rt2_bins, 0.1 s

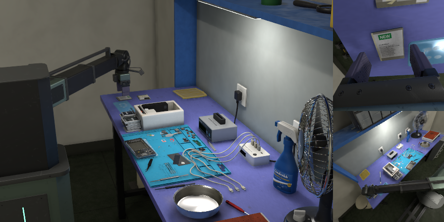R 652 -517 41, 0 0 -100, -100 -8 0, 76. Camera -1478 -73 762, 89 -28 -36, -31 -95 -1

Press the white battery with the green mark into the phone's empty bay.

0 128 128 128 128 128 128 49
